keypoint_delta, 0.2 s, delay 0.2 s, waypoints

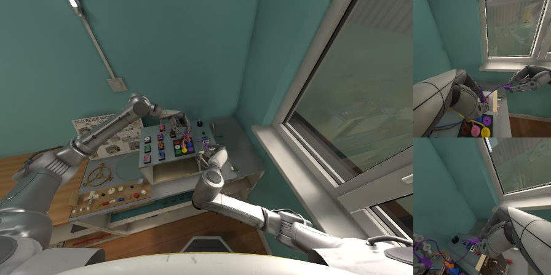R 11 520 392, -43 50 75, 86 -1 50, 1, tips 16 37 135, 18 61 135, 7 48 69, -11 46 61. L -105 487 452, 35 87 -34, -75 5 -66, 0, tips 17 -42 133, 18 -63 135, 7 -48 68, -11 -47 60. Base. Head 0 49. Camera 1636, 0 75 66, 100 0 0

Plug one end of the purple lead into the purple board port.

R500500500505500502497500497t501509497i501491497m500500499r500500499 L502529496526499521518499528t503471487i504529486m500500500r500501500 B500500500 E499500
